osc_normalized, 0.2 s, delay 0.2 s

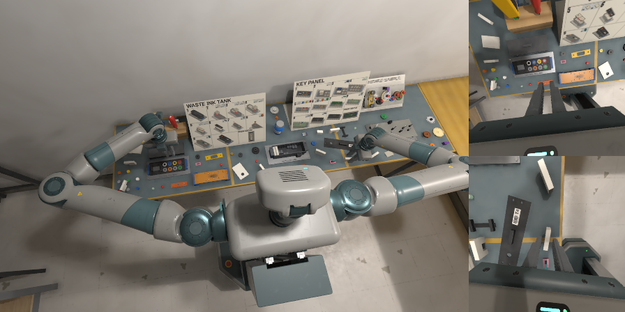R 359 -565 42, 0 0 -100, -99 17 0, 28. L 445 368 262, 0 0 -100, 0 -100 0, 16. Base. Camera -24 137 1265, 38 -5 -92, -16 -99 -1

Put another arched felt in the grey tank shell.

[0.000, 0.000, 0.000, 0.000, 0.000, 0.000, 1.00, 0.000, 0.000, 0.000, 0.000, 0.000, 0.000, 0.75, 0.000, 0.000, 0.000]
